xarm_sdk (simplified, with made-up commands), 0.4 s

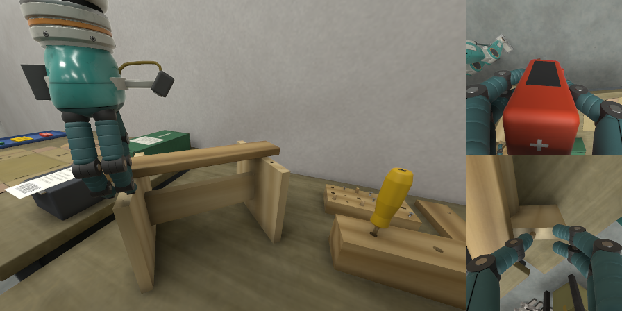R 395 151 956, 3 1 -100, -93 -38 -3, 23, tips 0 -23 148, 12 18 146, -12 17 147. L 167 527 1135, -2 1 -100, 54 84 -1, 35, tips 0 25 144, 12 -27 146, -12 -27 146. Base. Head 0 22. Camera 201 0 1067, 93 0 -38, 0 -100 0
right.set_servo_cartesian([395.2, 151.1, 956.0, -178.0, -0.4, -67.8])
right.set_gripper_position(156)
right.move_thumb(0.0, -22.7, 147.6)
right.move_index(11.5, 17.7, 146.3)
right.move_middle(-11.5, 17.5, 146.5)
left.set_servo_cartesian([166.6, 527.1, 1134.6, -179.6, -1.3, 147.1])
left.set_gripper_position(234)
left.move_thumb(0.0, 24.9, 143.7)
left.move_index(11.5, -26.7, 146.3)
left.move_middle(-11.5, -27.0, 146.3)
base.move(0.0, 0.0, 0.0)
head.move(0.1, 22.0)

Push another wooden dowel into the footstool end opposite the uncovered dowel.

right.set_servo_cartesian([405.6, 122.9, 985.0, -178.4, -0.4, -70.0])
right.set_gripper_position(135)
right.move_thumb(0.0, -19.2, 145.8)
right.move_index(11.5, 17.8, 146.3)
right.move_middle(-11.5, 18.0, 146.5)
left.set_servo_cartesian([166.8, 526.8, 1134.9, -179.5, -1.3, 147.1])
left.set_gripper_position(134)
left.move_thumb(0.0, -19.1, 117.7)
left.move_index(11.5, 13.2, 126.3)
left.move_middle(-11.5, 12.0, 129.3)
base.move(0.1, 0.0, 0.0)
